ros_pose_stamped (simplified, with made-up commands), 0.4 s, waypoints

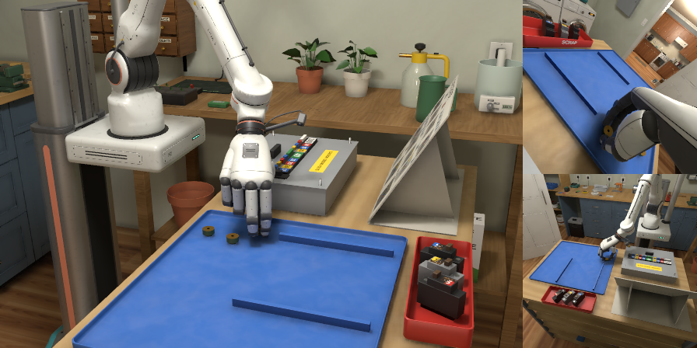R 535 -301 24, 0 0 -100, 30 -95 0, 18, tips 22 49 175, 33 89 177, 8 89 177, -14 57 86, -30 57 78. Base. Camera 950 -1407 599, -32 87 -36, 94 34 -2
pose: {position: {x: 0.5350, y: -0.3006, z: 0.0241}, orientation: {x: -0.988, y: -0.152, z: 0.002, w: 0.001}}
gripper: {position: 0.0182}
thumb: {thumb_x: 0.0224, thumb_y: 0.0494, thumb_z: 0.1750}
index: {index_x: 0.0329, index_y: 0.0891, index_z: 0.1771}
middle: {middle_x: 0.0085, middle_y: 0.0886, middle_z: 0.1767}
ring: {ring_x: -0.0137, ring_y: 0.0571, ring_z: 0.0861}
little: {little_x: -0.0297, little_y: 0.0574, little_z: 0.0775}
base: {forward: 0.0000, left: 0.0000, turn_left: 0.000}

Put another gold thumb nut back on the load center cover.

pose: {position: {x: 0.5350, y: -0.2997, z: 0.0548}, orientation: {x: -0.988, y: -0.152, z: 0.002, w: 0.001}}
gripper: {position: 0.0032}
thumb: {thumb_x: 0.0225, thumb_y: 0.0582, thumb_z: 0.1721}
index: {index_x: 0.0323, index_y: 0.0844, index_z: 0.1761}
middle: {middle_x: 0.0082, middle_y: 0.0830, middle_z: 0.1749}
ring: {ring_x: -0.0141, ring_y: 0.0586, ring_z: 0.0808}
little: {little_x: -0.0301, little_y: 0.0589, little_z: 0.0730}
base: {forward: 0.0000, left: -0.0001, turn_left: 0.000}
